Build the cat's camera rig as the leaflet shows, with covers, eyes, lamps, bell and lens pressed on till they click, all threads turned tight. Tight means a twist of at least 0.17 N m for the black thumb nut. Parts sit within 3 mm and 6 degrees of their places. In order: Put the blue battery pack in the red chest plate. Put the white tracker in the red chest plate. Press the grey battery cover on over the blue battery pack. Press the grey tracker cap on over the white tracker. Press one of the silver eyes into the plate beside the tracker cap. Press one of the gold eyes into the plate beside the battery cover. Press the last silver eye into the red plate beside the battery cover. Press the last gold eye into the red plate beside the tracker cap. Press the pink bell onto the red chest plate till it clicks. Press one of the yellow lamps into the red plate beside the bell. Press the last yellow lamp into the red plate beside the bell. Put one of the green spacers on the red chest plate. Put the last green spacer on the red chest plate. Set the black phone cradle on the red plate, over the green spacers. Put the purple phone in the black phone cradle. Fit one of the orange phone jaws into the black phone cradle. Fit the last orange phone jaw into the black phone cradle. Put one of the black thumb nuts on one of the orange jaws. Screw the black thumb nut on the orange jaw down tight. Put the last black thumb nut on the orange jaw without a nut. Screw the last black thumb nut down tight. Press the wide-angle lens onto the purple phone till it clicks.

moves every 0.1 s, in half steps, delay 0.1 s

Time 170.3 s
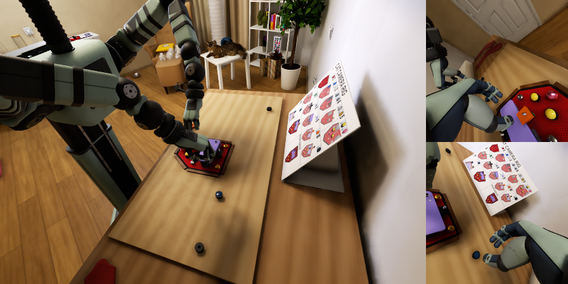C541 R480603352500600500600500500021t512522605i520556605m505557606r492534555e407515320 L470608395504600499524500597036t512485604i520436605m505436606r492466556e461515472

R497464501e504466500 L499466502e503466497
R497476501e509474499 L499476502e507474494
hold
L498498499
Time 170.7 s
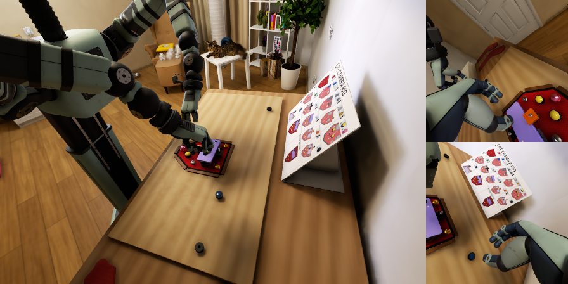C541 R480596353500600500600500500021t512522605i520556605m505557606r492534555e408507320 L470600396504600499524500597036t512485604i520436605m505436606r492466556e461507471

hold
hold
R497496501
R497500497t500498500i500502500m500502500 L498500506500498500500t500502500i500499500m501499500
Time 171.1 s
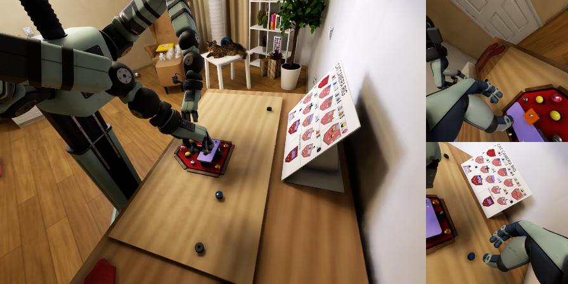C541 R480596352500600500600500500021t512522605i520556605m505557606r492534555e408507320 L471601395504600499524500597036t512485604i520436605m505436606r492466556e461507471

R497510480500498500500t500494500i500506500m500505500 L494508521500488500500
R495526459500496500500t500494500m500506500 L489520543499478502500t500501500
R492542434500492500500 L486534568499466502500
R490554416500490500500 L483544588501454503500
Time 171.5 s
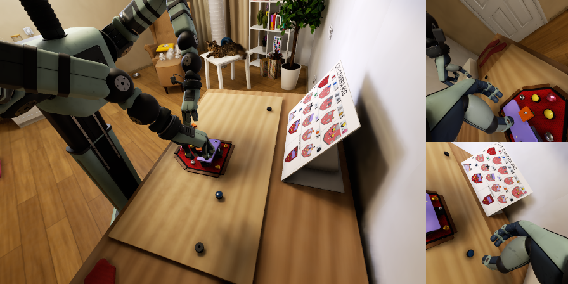C541 R480599348500600500600500502030t512518605i520561605m506561606r492534555e407509317 L470603400503600499515500599039t512486604i520435605m506435606r492466556e461507475

R490560406500490500500 L478550599501448503500
R489564403500490500500 L477552603501448503500
R488566401500490500500 L479554603499448502500
R489564403503490499500 L480554600499448502500e480560593
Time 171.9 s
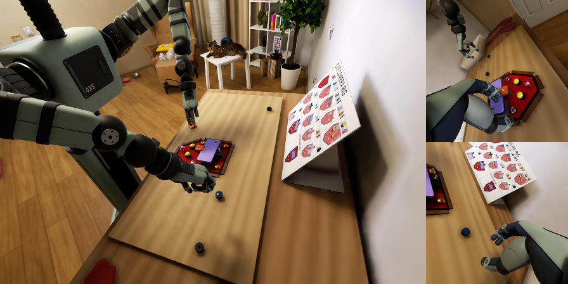C541 R478612328499600500600501510033t512516605i520562605m506563606r492534555e401519307 L465614421501600500478500598039t512486604i520435605m506435606r492466556e460513492

R491560415503490499500 L479550591501454503500e472562586
R491552430500492500500 L482544577502462501500e469554572
R493538448498494499500 L487534555500472500500
R495526468 L490522535500482500500
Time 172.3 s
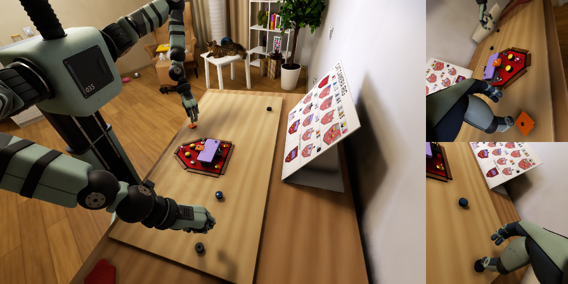C541 R476626308499600501599501517033t512516605i520562605m506563606r492534555e400530303 L461625440500600500446500584039t512486604i520435605m506435606r492466556e453526512

R497512486 L495512517500492500500
hold
R498498499
hold
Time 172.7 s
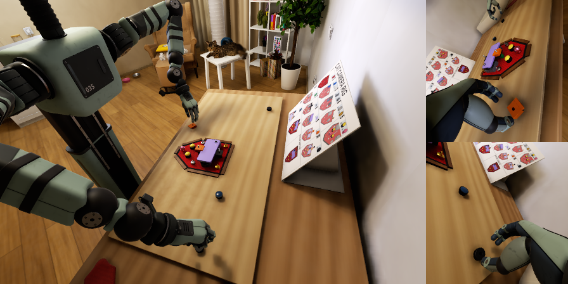C541 R476629304500600500598500518033t512516605i520562605m506563606r492534555e400533302 L460628445500600499439500579039t512486604i520435605m506435606r492466556e450531517

R497502501 L498502499
R498518499502500501500 L501516498
R499532497 L503532499
R498536499 L503538499
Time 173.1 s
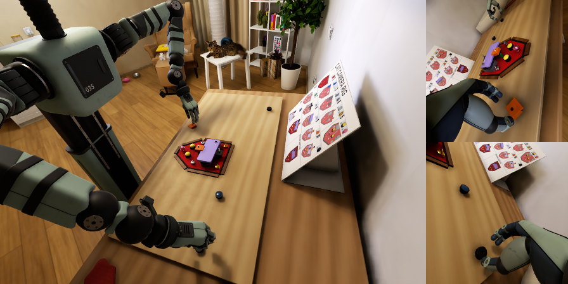C541 R476632303499600501598501518033t512516605i520562605m506563606r492534555e401535302 L461631444500600499439500579039t512486604i520435605m506435606r492466556e451532516

R498532499t501504500i500498500m500497500 L501534498t500498500i500502500m500503500
R497524501t501506500i500495500m500494500 L497524501t500495500i500504500m500506500
R497514501t500506500 L497514501t500495500i500504500
Rt500504500i500495500m500495500 L497506501t500495500i500504500m500504500
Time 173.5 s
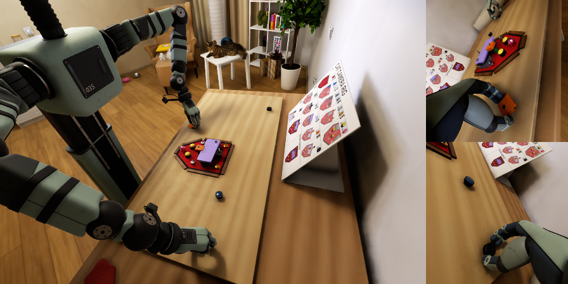C541 R476639303499600501598501518026t513520605i520559605m506559606r492534555e403540303 L461638444500600500439500579033t512484605i520438605m506439606r492466556e455538513

R497500501t500505499i499498500m500497499 Lt500499500i499500500
Rt501515495i499493498m499492497r500501498 Lt501489498i499505499m499506498r500500499
Rt502520493i498491497m499490496r500500497 Lt502477493i499511498m499512496r500500497
Rt501517495m500492497 Lt503471488i499515496m499515493
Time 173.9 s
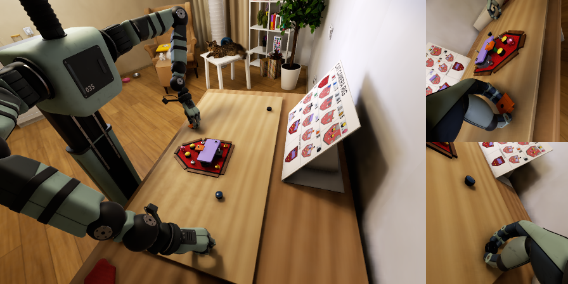C541 R476639303499600501598501518018t513525604i520556605m505555605r492534554e403540303 L461638444500600499439500579025t513479604i520441605m505442605r492466555e455538513

Rt501515496r500500498 Lt502476491i499512497m500514494
Rt501514496r500500498 Lt501480493i499510497m500512495r500500498
R499498502t501512497i500493499m500494498r500500498 Lt501484495i499508498m500510497r500500498
Rt500509497i500496499m500496498r500500498 Lt500488497i499506499m499508498r500500498
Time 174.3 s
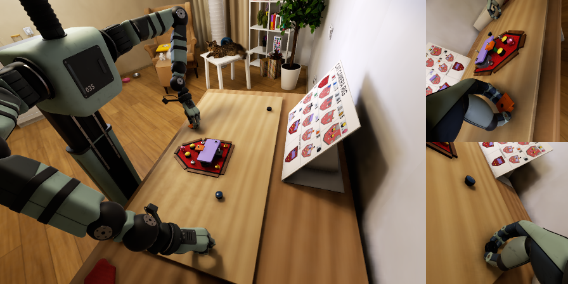C541 R476639303499600501598501518017t513525604i519556605m505554605r492534551e403540303 L461638444500600499439500579023t513478604i520442605m506443605r492466552e455538513

Rt500507498i500497499m500497499r500500498 Lt500491498i499504499m499506498r500500498
R497498501t500504499i500498500m500499500r500500498 Lt500494499i499503500m499505499r500500498
Rt499502500i500499500r500501499 Lt500496499i500501500m500503499r500499498
Ri499498500 L499490497t500497499
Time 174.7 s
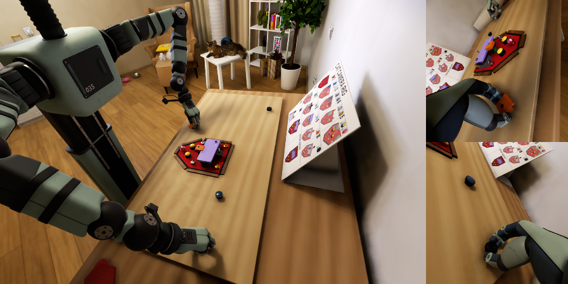C541 R476639304499600501598501518019t513525604i520556605m506555605r492534549e403540303 L461638444500600499439500579024t513479604i519442605m505443605r492466549e455538513

Rr500501501 L503478493500504500500t500498500i500501500r500499501
Rt500503499i500499499 L512470475500514500500r500500502
Rt500502499m500499499r500500502 L525466452500524500500t500493499i500502500m500504499
L539466427500536500500t500491498i500502499r500500499
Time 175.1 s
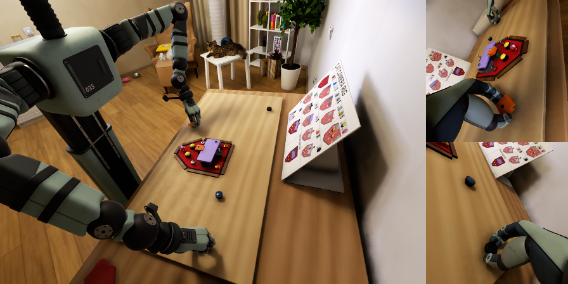C541 R476639304499600501598501518019t512524604i520556605m506555605r492535550e403540303 L463633440500600499445500583026t513481605i520442605m505443605r492465550e456534511

Rt501503499 L549468410500546500500t500493498
Rt501506499i499497500m500497500 L555468399500552500500t500495499r500500499
Rt501510497i499495499m499495498r500500499 L556470395500554500500t500496499r500500501
Rt501512497i499494499m499494498r500500498 L557474394500556500500t500493499i500503500m500505499r500500501
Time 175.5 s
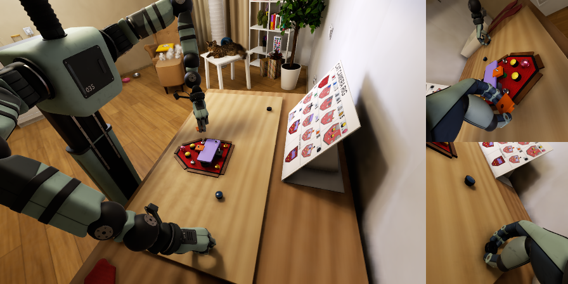C541 R476639303499600501598501518019t513524604i520556605m506555605r492535551e403540303 L475626420500600500477500597025t513480604i520442605m505443606r492465549e464525492

Rt501510498i499495499m500495499 L557478394500556500500t500491498m500506498r500500499
Rt500508498m500496499r500501498 L552482400499552502500t500490498i499504499r500499498
Rt500507498 L546488411497546501500t500492498i499503499m500505498
Rt500505499i500497500m500498499 L535498432498536499500t500494499i500502500m500504499
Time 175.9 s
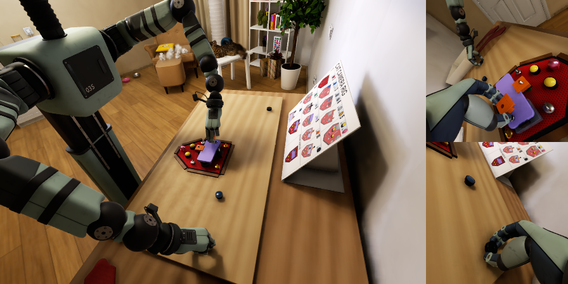C541 R476639303499600501598501518018t513525604i520556605m505555605r492535548e403540303 L488622397499600501518500598024t512480604i520443605m506443606r492464548e469525468

Rt500504499i500498499 L522508459499522497500t500495499i500501500m500503499r500500501
Rt500503500i500499500m500499500r500500501 L511508483498510499500r500501501
Rr500499502 L503502497498504499500t500496500r500501502
Ri500498500 L499500502i500501500
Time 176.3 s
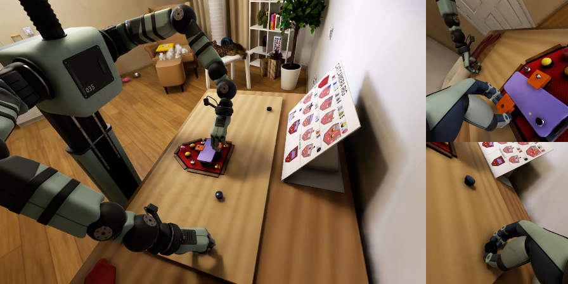C541 R476639303499600501598501518019t512524605i520556605m505555605r492536548e403540303 L492624389499600500533500595025t512480604i520442605m506443606r492465549e469531456

Rt500502499i500499499r500499502 Lt500496500r500501502
Rm500499499 Lt500497499m500502499
Rt500501500i500499500r500500502 Lr500500502
Rt500501500 L499498504i500500499r500500502
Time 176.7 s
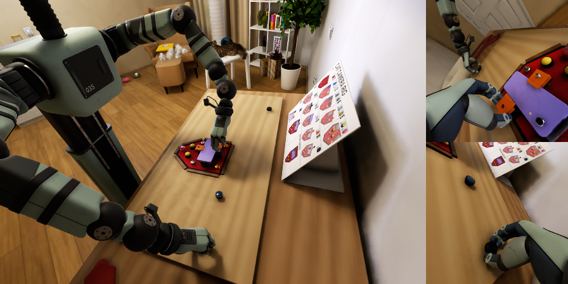C541 R476639303499600501598501518019t512524604i520556605m505555605r492535551e403540303 L492624389500600500533500594026t512481605i520442605m506443605r492466551e469531456

Rt500505499i499497500m500498500 L500498506t500498500
Rr500500499 Lt501495500m499503500
Lt501491498i500503500m499505499r500500499
Rt500504499 Lt501488497i499505500m499506498r500500498
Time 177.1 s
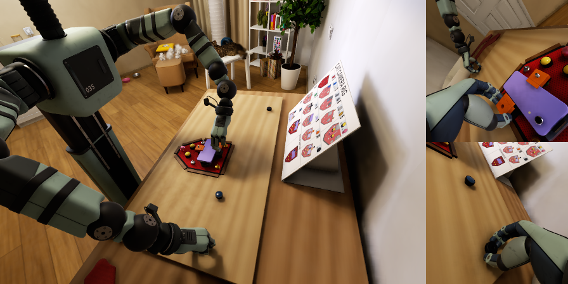C541 R476639303499600501598501518019t512524604i520556605m505555605r492535551e403540303 L492624389500600500533500595025t513480605i520442605m505443606r492466553e470531456

Rt500503499 Lt500491498i499504500
Rt500502500i500499500m500499500r500500501 Lt500495499i500502500m500504499r500500498
L498500499503500499500t500496499m500503499r500499498
Rt500502500r500500502 L497502497503500497500t500497499r500499500
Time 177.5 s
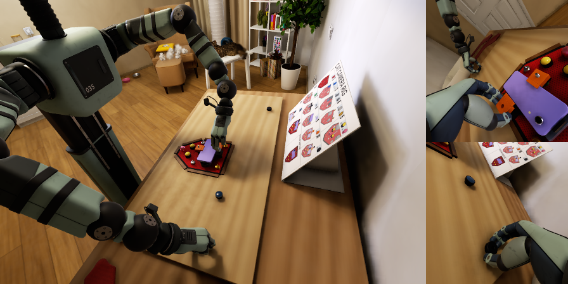C541 R476639303499600501598501518019t512523605i520556605m505555606r492535551e403540303 L493624389500600500533500595025t513480604i520442605m505443606r492466550e470531456

L496502499501502496500i500501499m500502499r500500501
L497502501501502496500t499497500i500501500r500501502
Rt500501500r500499501 L499504502r500501502
L497504501t500492499i499503500m500504499r500500501
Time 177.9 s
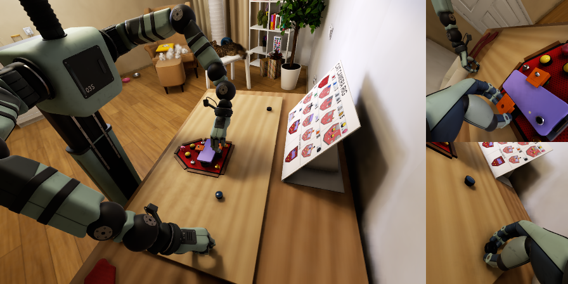C541 R476639303499600501598501518019t512523605i520556606m505555606r492535553e403540303 L492625388502600502533497594026t512481605i520442605m505443605r492466551e469531454

L497504503r500499499
Rr500500501 L499504504t501494499i500502499m500503499
L499502502t500496499i500501499r500500499
Lt500497499
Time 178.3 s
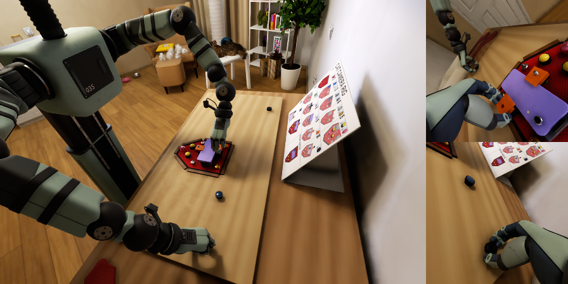C541 R476639303499600501598501518020t512523605i520556606m505555606r492534554e403540303 L492626389502600502533497594025t512480605i520442605m505443606r492465551e469532454

Lm500502500r500501501
Lt500497500r500501502
Lt500494499m500503499r500500501
Lt500493499i500502500m500504499r500499499
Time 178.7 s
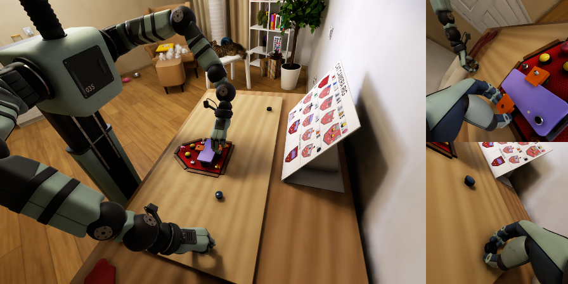C541 R476639303499600501598501518020t512523605i520556606m505555606r492534554e403540303 L492626388502600502533497594026t512481605i520442605m505443606r492466552e469532454

Lt500494499
L497498501t500496499m500503499
Li500501500
Lt500497500m500502499r500501501
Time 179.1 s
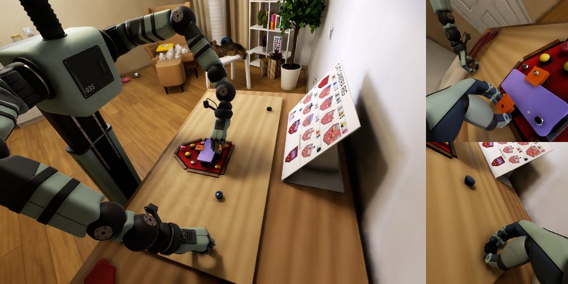C541 R476639303499600501598501518020t512523605i520556606m505555606r492534554e403540303 L492626388502600502533497594025t512480605i520442605m505443606r492465551e469532454

Lt500497500r500501502
Lt500498500
L499500504499498502500r500500502
L500504504498498506500i499500500
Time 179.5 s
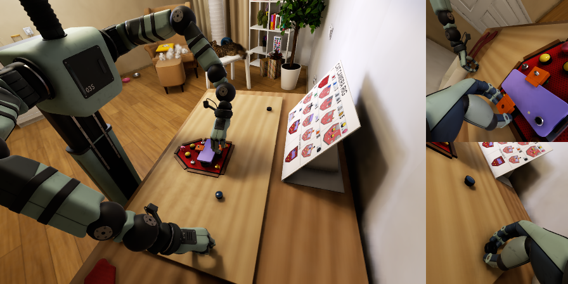C541 R476639303499600501598501518020t512523605i520556606m505555606r492534554e403540303 L492626388502600502533497594026t512481605i520442605m505443606r492466552e469532454

L500508504498498506500
L499510502
L499508502r500500501
L497508501i501500500
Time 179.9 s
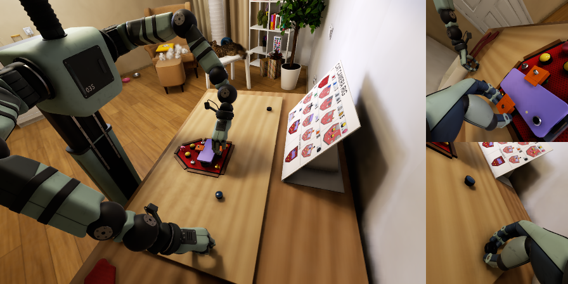C541 R476639303499600501598501518020t512523605i520556606m505555606r492534554e403540303 L493628388499600501532499595026t512481605i519442605m505443606r492466554e470534454

L497510503
L497512503
L499508504t500499500m500501500
Lt500501500i499500500m500499500
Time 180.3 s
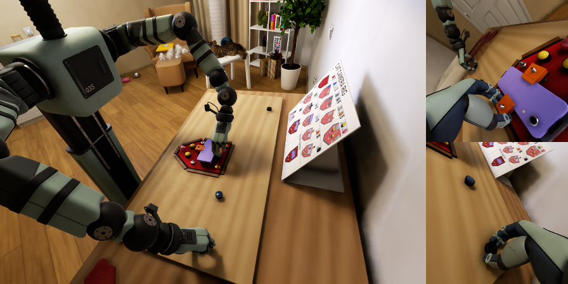C541 R476639303499600501598501518020t512523605i520556606m505555606r492534554e403540303 L492630388499600501532499595026t512481605i520442605m505443606r492466554e470536454

Li499499500
Lt500501500m500499500
Lt500501500i500498500m500499500
Lt500502500i500498500m500498500
Rt501502499 Lt500505500i500495500m500494500
Lt500503500i500496500
Lr500500501
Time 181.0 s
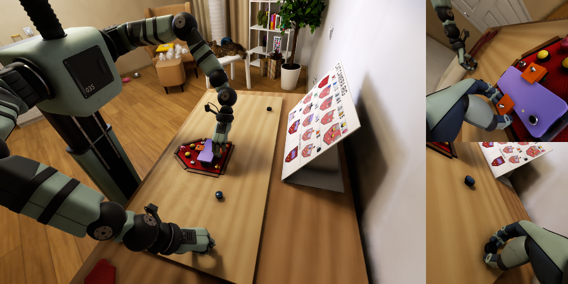C541 R476639303499600501598501518020t512523605i520556606m505555606r492534554e403540303 L492630389499600501532499595032t512484605i519439605m506440606r492466554e470536454

hold
Li501500500
Rt500501500
hold
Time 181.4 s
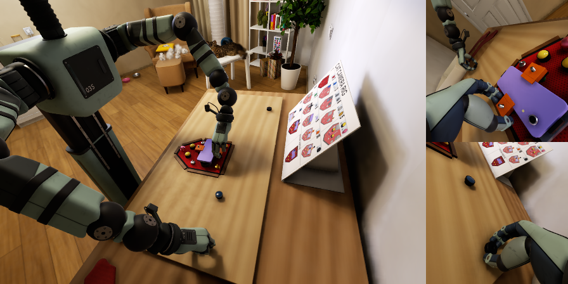C541 R476639303499600501598501518020t513523604i520556606m505555606r492534554e403540303 L492630389499600501532499595037t512486605i519436605m506436606r492466555e470536454

hold
R498484510500494500500 L499478504497498501500
R498472521500488500500e493488497 L506458513497494501500
R496466543500474500500e499482502 L528458539500474500500t500499500e503474546
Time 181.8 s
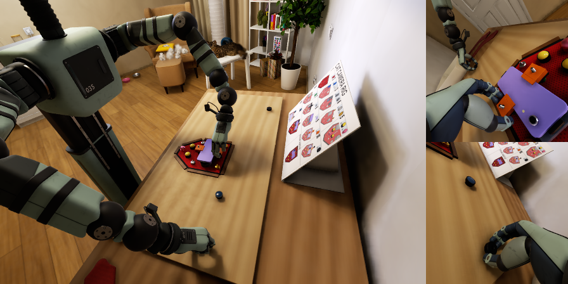C541 R476638304499600501598501520020t513523605i520556606m505555606r492534554e403539303 L493629389499600500531500595037t512486605i520436605m506436606r492466555e470535455

R495468567500458500500 L551472567501452498500t500498500i500501500m500502500
R497470589498444499500 L566486584500442500500
R496472602500436500500 L570496590500440500500
R497474606500434500500 L569502587500438500500
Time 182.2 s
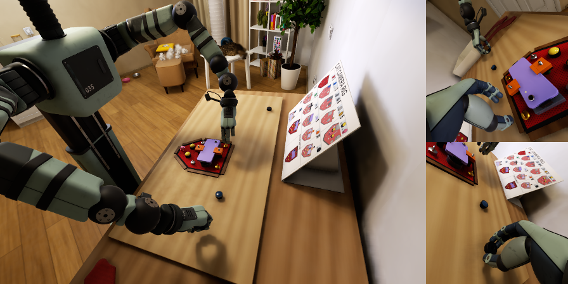C541 R475632317499600501588500548020t513523605i520556606m505555606r492534554e404534305 L502622401499600500501500600035t512484605i520437605m506437606r492466555e470530468

R495478605501434498500 L568504585500438500500
R493480605500432500500 L568506585501438498500
R493480605502432501500 L569506586501438498500
R495482605502432501500 L569508587501438498500e495518535
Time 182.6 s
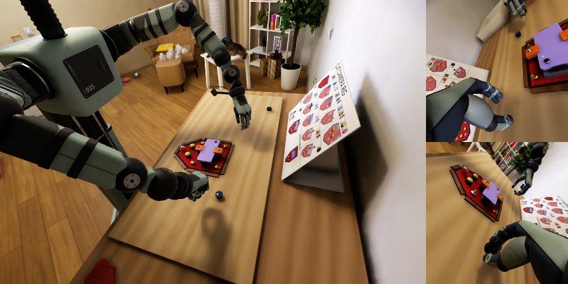C541 R474627340499600500553500585020t513523605i520556606m505555606r492534554e413529313 L518623420499600499455500589034t512484605i520437605m506438606r492466555e469530481

R495484605500432500500 L569508587501438498500e499524525
R495486605500434500500 L568510585500438500500e499522513
R495486605502434501500 L568508583503438499500e503522497
R493488605502432501500 L566508582503438499500e506528490
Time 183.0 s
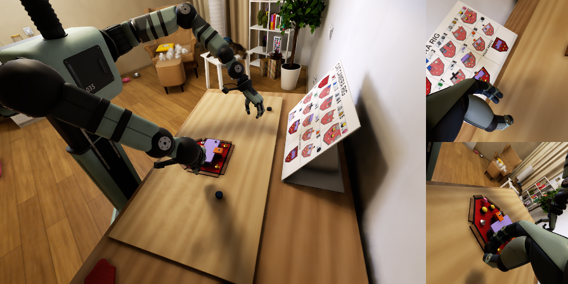C541 R474623364499600500503500600020t513523605i520556606m505555606r492534554e425527328 L533626439499600499419500559034t512484605i520437605m506438606r492466555e468534487

R494492601500434500500 L565508580501440498500
R495496595500438500500 L559506575501446498500
R495500584502446501500 L552504564501452498500
R494510558503462499500 L537502547503464499500
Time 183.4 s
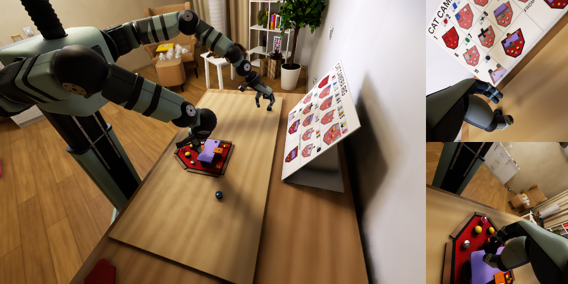C541 R473622386498600500455500589020t513523605i520556606m505555606r492534554e434529348 L548628458500600499401500517034t512484605i520437605m506438606r492466555e469540485

R496516533501478498500 L522498530503476499500
R495512513500490500500 L510496513501488498500
hold
L496496499
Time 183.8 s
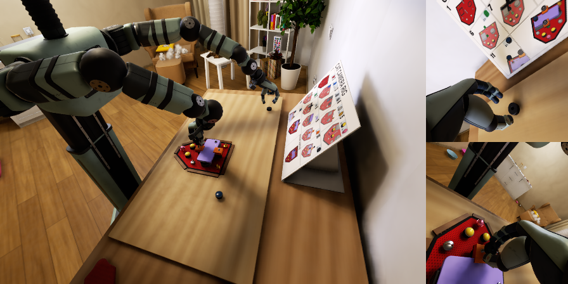C541 R472624396498600500437499578020t513523605i520556606m505555606r492534554e436534358 L555629466500600499400500497034t512484605i520437605m506438606r492466555e470544480

L496496499500500500500
hold
hold
hold
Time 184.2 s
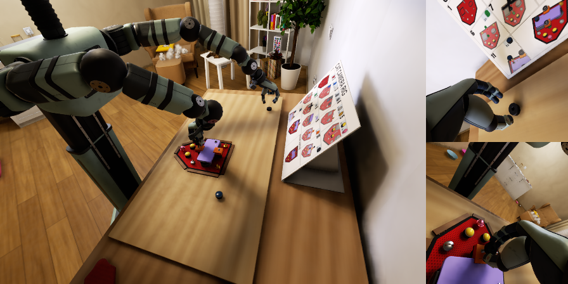C541 R472625396498600500437499578020t513523605i520556606m505555606r492534554e436534358 L555628465500600499400500497034t512484605i520437605m506438606r492466555e470544480

hold
R497498497 L494496498
R495498496
L494496498
hold
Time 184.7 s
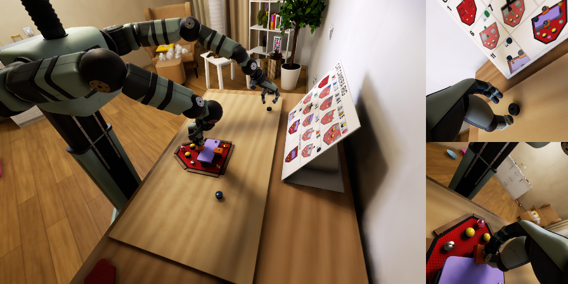C541 R472624395498600500438499578020t513523605i520556606m505555606r492534554e436534358 L555628465500600499400500497034t512484605i520437605m506438606r492466555e470544480

hold
hold
R496502499501500498500
R496506499
R497508497
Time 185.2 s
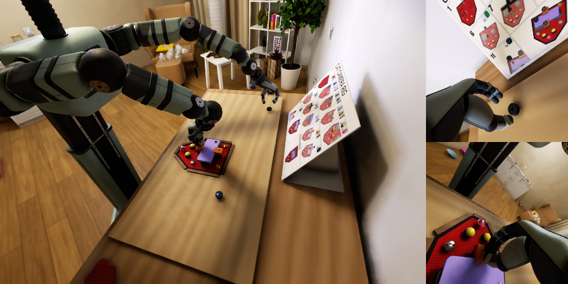C541 R472625395499600500438499578020t513523605i520556606m505555606r492534554e436534358 L555628465500600499400500497034t512484605i520437605m506438606r492466555e470544480

R496508499
R498506499
R498504499
R496504499
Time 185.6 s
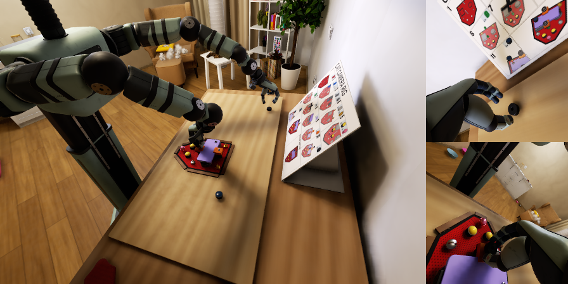C541 R472627395499600500438499578020t513523605i520556606m505555606r492534554e436536358 L555628465500600499400500497034t512484605i520437605m506438606r492466555e470544480

R496504499501504498500t500504499m500499499
R496502500499526497500t501508498i500496499m500496498r500500499
R496498500498554499500t501514496i499493498m500494497r500500498 L496498499
R496498500498584499500t502519494i499491497m500492497e482478431
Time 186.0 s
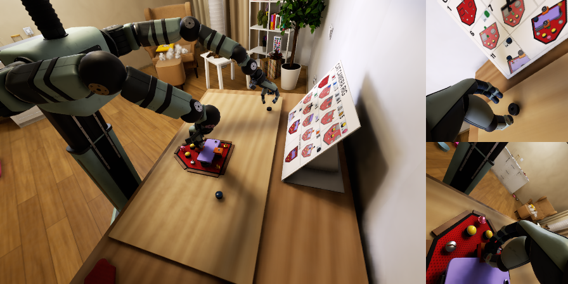C541 R472628395500600500449500586018t512524604i520555605m505554605r492534554e436535356 L555628465500600499400500497034t512484605i520437605m506438606r492466555e470544480

R496498500500604500500t502513496i499494498m500495498r500500498
R496496499501612498500t503515495i499494498m500495498r500500498
R496496500501614498500t504517495i499493498m500494498r500500498
R496496500500616500500t504518494i499492497m500492497r500500498
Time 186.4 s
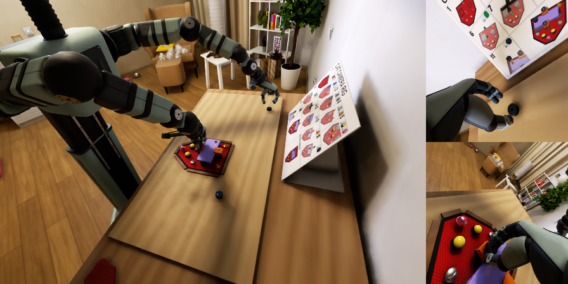C541 R472628395500600499525501597016t511525604i520555605m505554605r492534551e431529340 L555628465500600499400500497034t512484605i520437605m506438606r492466555e470544480

R497498501502614501500t504518494i499491497r500500498e494500487
R497498501502606501500t504517494r500500498
R496496500500600500500t504516495i498492498m499493497r500501498
R497498501498594499500i498493498e526512560
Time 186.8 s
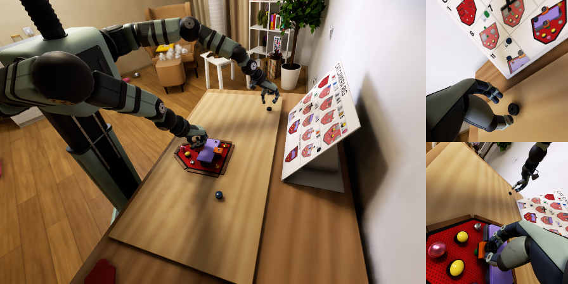C541 R472628395498600501589501546016t512525604i521555605m506553605r492534549e430528337 L555628465500600499400500497034t512484605i520437605m506438606r492466555e470544480

R497498503498590499500t503515496m499494498
R497496501500588500500t503514496r500501499
R499498502500580500500m500495498
R499498502498566499500t502513496i499493498
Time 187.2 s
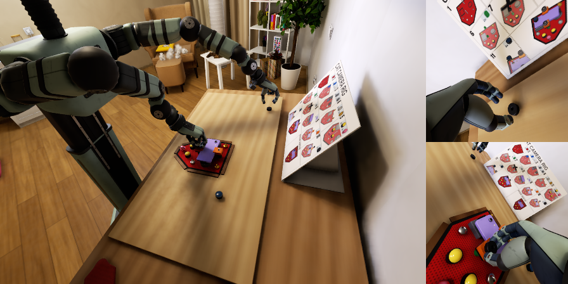C541 R472628395499600502598501481016t513525604i520555605m504553605r492535547e435531352 L555628465500600499400500497034t512484605i520437605m506438606r492466555e470544480

R497498501498538499500t502512496m501496498
R497498501498514499500t502511497i499494499
Rt503511497
R498498499t503512496
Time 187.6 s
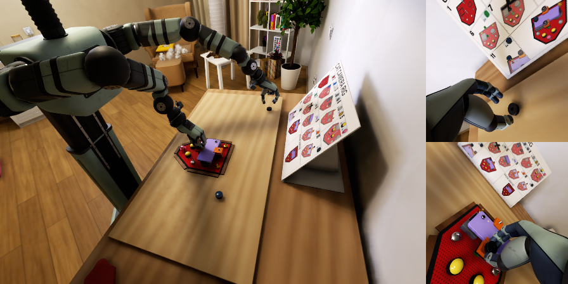C541 R472628395500600501591501458017t512525604i520555605m505554605r492536547e436534362 L555628465500600499400500497034t512484605i520437605m506438606r492466555e470544480

R498498499500496500500t502509498i500495499m500496499
R497498501500474500500t500503499i500498499m500499499
R497498501500450500500t499500500i500501500m500501500
R497498501502430501500t500499500
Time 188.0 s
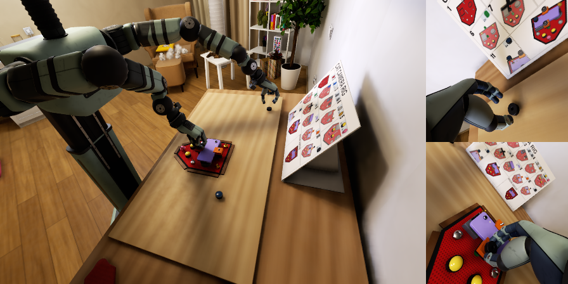C541 R472628395499600500596501471018t512524604i520556605m506554605r492536547e436533360 L555628465500600499400500497034t512484605i520437605m506438606r492466555e470544480

R497498501502416501500i500501500m500501500
R496498499500408500500t500499500i500501500m500501500
R496498500501404498500t500497500i500503500m500503500e472494424
R497498503503402499500t500495500i500505500m500506500r500499502
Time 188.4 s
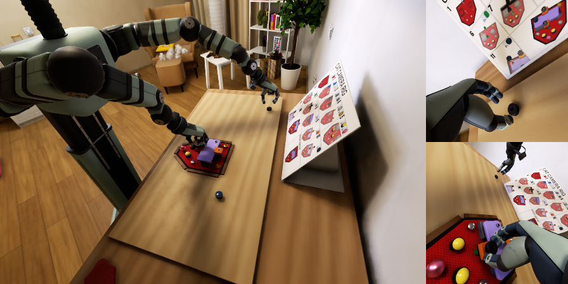C541 R472628395499600499594502534021t512523604i520558606m505556605r492536547e432528343 L555628465500600499400500497034t512484605i520437605m506438606r492466555e470544480

R497498501503396499500m500506500r500499504
R500498500501392498500i500501500m500503500r500499504e499512491
R500498500501390498500r500499505
R498500499500390500500t500504500i500496500m500497500r500499505
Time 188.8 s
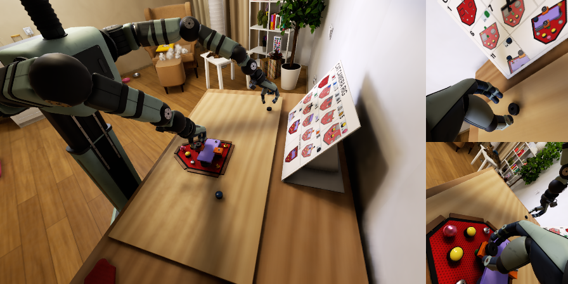C541 R472628395500600499542501591031t512519604i520562606m505562605r492535551e429529336 L555628465500600499400500497034t512484605i520437605m506438606r492466555e470544480

R499500497500390500500t500505500i500494500m500495500
R496498499500398500500i500494500
R496498500499418502500t500503500m500495500
R496498500499454502500t501506499i500496499m500498500
